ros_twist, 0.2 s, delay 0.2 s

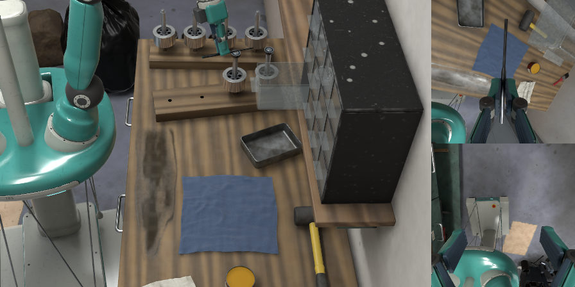R 524 -197 360, 0 0 -100, 0 -100 0, 96. L 178 569 476, 32 18 -93, 91 21 35, 6. Camera 1464 235 1540, -66 16 -73, 22 97 2

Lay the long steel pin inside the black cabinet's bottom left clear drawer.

right_twist: {linear: {x: 0.000, y: 0.000, z: 0.000}, angular: {x: 0.00, y: 0.00, z: 0.00}}
right_gripper: {position: 0.096}
left_twist: {linear: {x: 0.216, y: 0.083, z: 0.053}, angular: {x: -0.03, y: -0.29, z: 0.20}}
left_gripper: {position: 0.000}
